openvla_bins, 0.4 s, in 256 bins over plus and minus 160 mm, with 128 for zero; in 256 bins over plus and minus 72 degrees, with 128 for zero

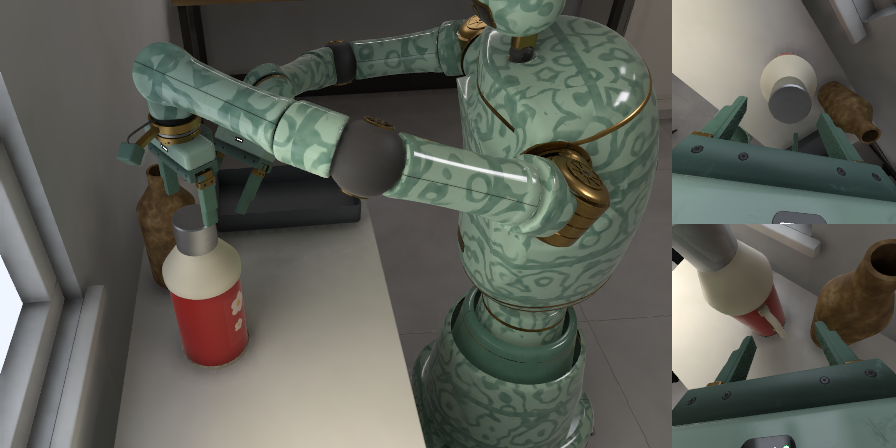R -202 -47 1183, -40 92 6, -82 -39 43, 78. L -218 -34 988, 0 76 65, -68 -47 56, 92. Base. Camera 1688, 0 -75 -66

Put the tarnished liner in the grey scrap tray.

79 77 124 129 135 133 181 156 126 90 128 128 128 214 128 128 128
